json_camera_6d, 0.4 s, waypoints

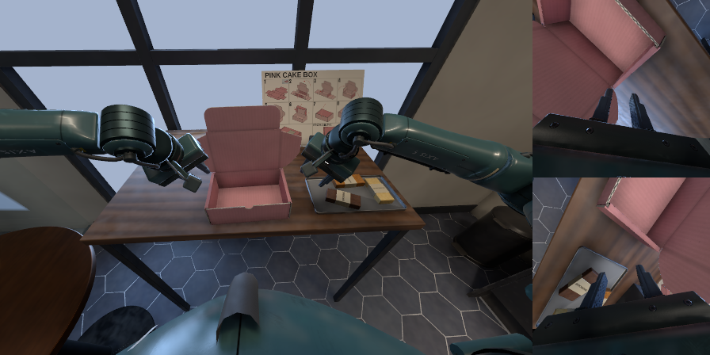R 128 -6 481, -13 40 91, -78 -61 16, 52. L -173 -10 453, 11 26 96, -83 56 -6, 30. Base. Head -6 42. Camera 1261, 0 -74 -67
{"right": {"position": [0.128, -0.006, 0.481], "rotation": [-0.615, 0.684, -0.392, -0.778, -0.608, 0.158], "gripper": 0.052}, "left": {"position": [-0.173, -0.010, 0.453], "rotation": [0.553, 0.787, -0.272, -0.826, 0.561, -0.056], "gripper": 0.030}, "base": [0.000, 0.000, 0.000], "head": [-0.106, 0.732]}

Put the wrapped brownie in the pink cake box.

{"right": {"position": [0.192, 0.007, 0.492], "rotation": [-0.964, -0.036, -0.262, -0.116, -0.831, 0.544], "gripper": 0.052}, "left": {"position": [-0.192, -0.022, 0.436], "rotation": [0.883, 0.330, -0.334, -0.383, 0.917, -0.107], "gripper": 0.030}, "base": [0.000, 0.000, 0.000], "head": [-0.107, 0.722]}
